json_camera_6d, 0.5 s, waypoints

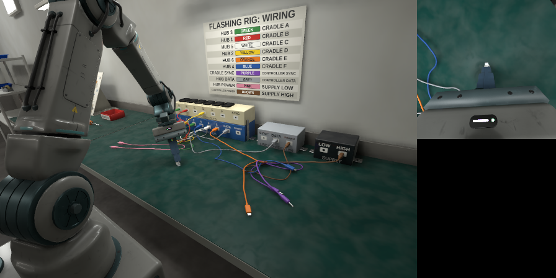R -110 67 769, 26 96 9, -94 27 -20, 0. Base. Camera 382, -9 -91 -40
{"arm": {"position": [-0.110, 0.067, 0.769], "rotation": [0.215, 0.035, -0.976, -0.943, 0.269, -0.198], "gripper": 0.000}, "base": [0.000, 0.000, 0.000]}

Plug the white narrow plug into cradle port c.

{"arm": {"position": [-0.114, 0.069, 0.767], "rotation": [0.214, 0.034, -0.976, -0.942, 0.270, -0.197], "gripper": 0.001}, "base": [0.000, 0.000, 0.000]}
